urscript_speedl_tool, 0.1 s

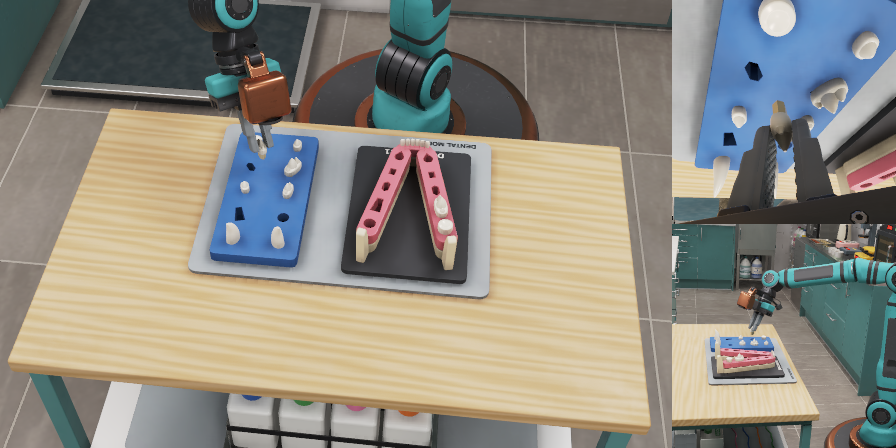R -128 1042 1078, 21 88 -42, 89 0 45, 14. Camera 1983, -1 76 66, 100 1 0

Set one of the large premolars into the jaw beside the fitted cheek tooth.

speedl(in_tool([-0.140, 0.161, 0.030, 0.13, -0.03, 0.25]), a=5)
rq_move(234)
